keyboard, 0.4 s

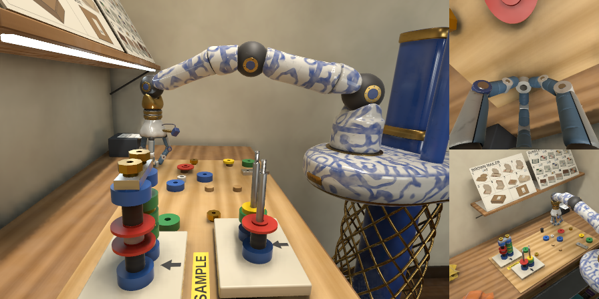R -230 273 871, 0 100 0, -83 0 -56, 20, tips 0 -19 144, 15 9 144, -16 9 144. Base. Camera 300, 1 25 97, 100 -4 0

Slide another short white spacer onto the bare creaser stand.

> d12 r31 s20 j1 x15
